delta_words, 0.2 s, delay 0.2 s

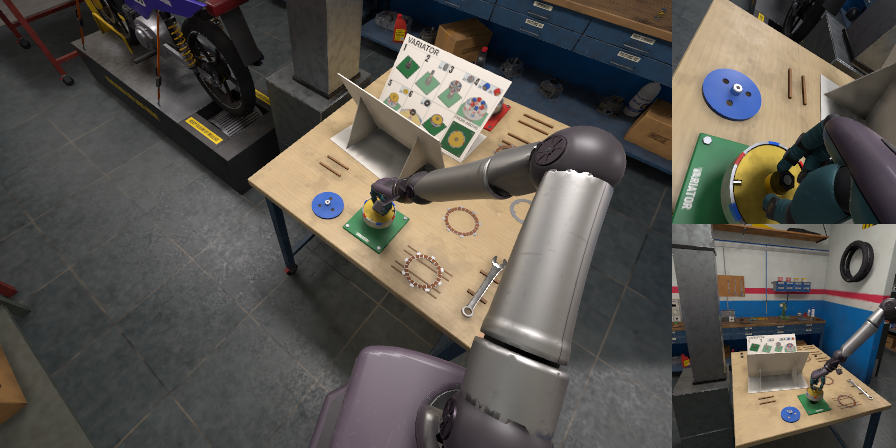R 132 802 561, 0 100 0, -50 0 87, 12, tips 16 29 125, 16 68 126, 7 43 74, -10 40 66, -21 39 60. Base. Camera 913, 0 85 53, 100 0 0

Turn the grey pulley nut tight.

R left 1 down 1 away 20 tipaway 0 close 1t499500500i500496499m500500500r500500500l500500500 B500500499
